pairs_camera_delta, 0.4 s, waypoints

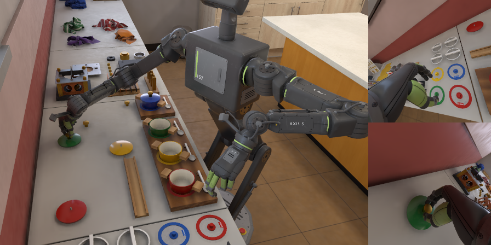R -521 51 1474, -4 82 57, -71 -42 56, 20, tips 15 29 124, 24 65 125, 6 64 125, -10 43 56, -22 42 51. L 109 192 984, -4 83 56, 73 -36 58, 52, tips 15 -13 124, 24 -81 126, 6 -80 125, -10 -40 66, -22 -39 60. Base. Camera 936, 4 -83 -56

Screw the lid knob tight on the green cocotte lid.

R: position x=+1 y=+2 z=+1 rotation rx=+0.1 ry=-5.7 rz=-4.4 grip=+13 thumb thumb_x=+0 thumb_y=-7 thumb_z=+0 index index_x=+0 index_y=+7 index_z=+0 middle middle_x=+0 middle_y=+8 middle_z=+0 ring ring_x=+0 ring_y=-2 ring_z=+2 little little_x=+0 little_y=-1 little_z=+1 | L: position x=+0 y=+0 z=+0 thumb thumb_x=+0 thumb_y=+0 thumb_z=+0 middle middle_x=+0 middle_y=+0 middle_z=+0 ring ring_x=+0 ring_y=+0 ring_z=+0 little little_x=+0 little_y=+0 little_z=+0 | base forward=+0 left=+0 turn_left=+0.0
